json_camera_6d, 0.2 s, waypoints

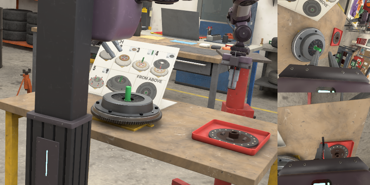R 381 -32 1632, -16 98 13, 85 20 -48, 6. L -92 -164 1611, 58 81 -9, 71 -56 -43, 30. Base. Camera 1296, 9 -97 -24
{"right": {"position": [0.381, -0.032, 1.632], "rotation": [0.497, -0.041, 0.867, 0.854, 0.202, -0.480], "gripper": 0.006}, "left": {"position": [-0.092, -0.164, 1.611], "rotation": [0.403, -0.185, 0.896, 0.708, -0.557, -0.434], "gripper": 0.030}, "base": [0.000, 0.000, 0.000]}

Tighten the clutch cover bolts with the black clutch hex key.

{"right": {"position": [0.342, -0.053, 1.623], "rotation": [0.615, 0.075, 0.785, 0.756, 0.228, -0.614], "gripper": 0.000}, "left": {"position": [-0.093, -0.164, 1.610], "rotation": [0.404, -0.192, 0.894, 0.708, -0.553, -0.439], "gripper": 0.030}, "base": [0.000, 0.000, 0.000]}
